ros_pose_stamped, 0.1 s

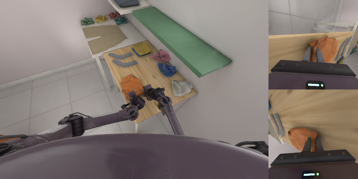R 535 -80 32, 54 30 -79, -71 -33 -62, 16. L 484 26 31, 57 24 -78, 71 34 62, 18. Base. Head 0 58. Camera 124 -1 730, 53 0 -85, 0 -100 0
right_pose: {position: {x: 0.5346, y: -0.0804, z: 0.0317}, orientation: {x: -0.800, y: 0.503, z: -0.159, w: 0.285}}
right_gripper: {position: 0.0160}
left_pose: {position: {x: 0.4841, y: 0.0263, z: 0.0310}, orientation: {x: 0.509, y: 0.795, z: 0.269, w: 0.189}}
left_gripper: {position: 0.0180}
base: {forward: 0.0000, left: 0.0000, turn_left: 0.000}
head: {pan: -0.001, tilt: 1.013}

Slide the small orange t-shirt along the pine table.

right_pose: {position: {x: 0.5326, y: -0.0816, z: 0.0330}, orientation: {x: -0.802, y: 0.500, z: -0.157, w: 0.285}}
right_gripper: {position: 0.0260}
left_pose: {position: {x: 0.4822, y: 0.0251, z: 0.0323}, orientation: {x: 0.511, y: 0.796, z: 0.266, w: 0.185}}
left_gripper: {position: 0.0260}
